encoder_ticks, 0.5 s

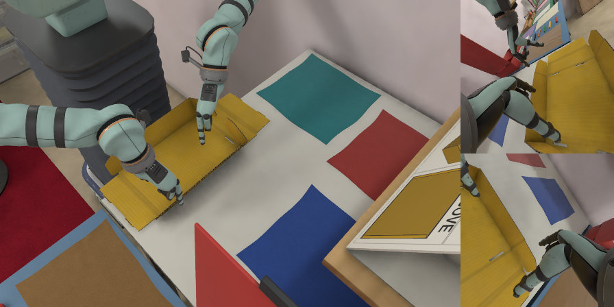R joints 67 48 -76 87 83 -68 63, 524 -162 92, -28 -5 -96, 93 25 -28, 61, tips 13 -11 103, 12 89 104, 5 37 62. L joints 58 40 -67 99 70 -58 32, 467 26 100, 0 0 -100, -57 82 0, 60, tips 13 10 104, 13 -88 104, 5 -37 63. Torso joints 314. Base. Camera 915 -334 780, -42 41 -81, 71 71 -1
2810,2596,1183,3039,2991,1271,2765,61,13,-11,103,12,89,104,5,37,62,2707,2497,1283,3169,2849,1393,2415,60,13,10,104,13,-88,104,5,-37,63,314,0,0,2048

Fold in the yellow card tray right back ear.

2824,2586,1174,2998,3014,1231,2831,60,12,-11,103,12,90,104,5,37,62,2661,2455,1266,3092,2796,1457,2360,60,13,10,104,13,-89,104,5,-37,63,314,0,0,2048
